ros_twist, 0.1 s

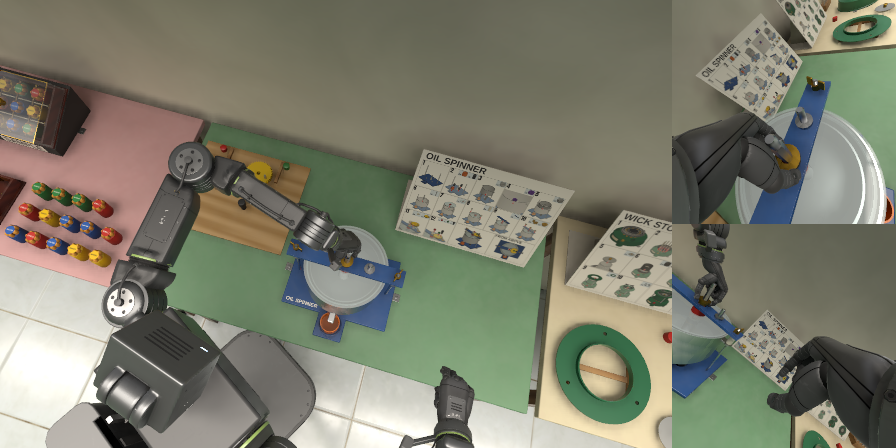R 423 -331 1148, 29 17 -94, 81 47 34, 15, tips 12 20 104, 13 59 106, 5 37 62, -8 34 55, -18 33 50. L 486 5 1038, -25 -21 -95, -96 18 21, 15, tips 13 -20 104, 13 -57 105, 5 -38 53, -9 -36 47, -18 -35 43. Base. Camera 241 -163 2055, 27 24 -93, 72 -69 3

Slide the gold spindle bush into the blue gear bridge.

right_twist: {linear: {x: -0.004, y: 0.000, z: 0.001}, angular: {x: 0.00, y: 0.00, z: 0.00}}
right_gripper: {position: 0.015}
right_thumb: {thumb_x: 0.000, thumb_y: 0.000, thumb_z: 0.000}
right_index: {index_x: 0.000, index_y: 0.000, index_z: 0.000}
right_middle: {middle_x: 0.000, middle_y: 0.000, middle_z: 0.000}
right_ring: {ring_x: 0.000, ring_y: 0.000, ring_z: 0.000}
right_little: {little_x: 0.000, little_y: 0.000, little_z: 0.000}
left_twist: {linear: {x: -0.002, y: 0.008, z: -0.020}, angular: {x: -0.08, y: -0.02, z: 0.00}}
left_gripper: {position: 0.000}
left_thumb: {thumb_x: 0.000, thumb_y: 0.000, thumb_z: 0.000}
left_index: {index_x: 0.000, index_y: 0.000, index_z: 0.000}
left_middle: {middle_x: 0.000, middle_y: 0.000, middle_z: 0.000}
left_ring: {ring_x: 0.000, ring_y: 0.000, ring_z: 0.000}
left_little: {little_x: 0.000, little_y: 0.000, little_z: 0.000}
cmd_vel: {linear: {x: 0.000, y: 0.000}, angular: {z: 0.00}}
